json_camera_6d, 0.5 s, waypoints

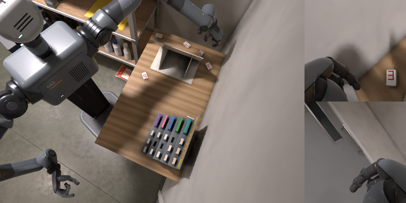R -396 443 938, 93 34 11, -26 86 -43, 23, tips 16 19 123, 26 74 125, 6 44 75, -13 40 67. L 361 -368 1150, -8 14 99, -90 -43 -1, 25, tips 16 -18 123, 26 -75 125, 6 -44 75, -13 -40 67. Base. Camera 1145, 0 -31 -95
{"right": {"position": [-0.396, 0.443, 0.938], "rotation": [0.244, -0.371, -0.896, -0.262, 0.864, -0.429], "gripper": 0.023, "thumb": [0.016, 0.019, 0.123], "index": [0.026, 0.074, 0.125], "middle": [0.006, 0.044, 0.075], "ring": [-0.013, 0.040, 0.067]}, "left": {"position": [0.361, -0.368, 1.150], "rotation": [-0.426, 0.890, -0.163, -0.902, -0.433, -0.007], "gripper": 0.025, "thumb": [0.016, -0.018, 0.123], "index": [0.026, -0.075, 0.125], "middle": [0.006, -0.044, 0.075], "ring": [-0.013, -0.040, 0.067]}, "base": [0.000, 0.000, 0.000]}

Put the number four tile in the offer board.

{"right": {"position": [-0.396, 0.443, 0.938], "rotation": [0.244, -0.371, -0.896, -0.262, 0.864, -0.429], "gripper": 0.024, "thumb": [0.016, 0.019, 0.123], "index": [0.025, 0.074, 0.125], "middle": [0.006, 0.044, 0.074], "ring": [-0.013, 0.040, 0.067]}, "left": {"position": [0.345, -0.354, 1.263], "rotation": [-0.351, 0.915, -0.198, -0.933, -0.324, 0.155], "gripper": 0.025, "thumb": [0.016, -0.018, 0.123], "index": [0.026, -0.075, 0.125], "middle": [0.006, -0.044, 0.075], "ring": [-0.013, -0.040, 0.067]}, "base": [0.000, 0.000, 0.000]}
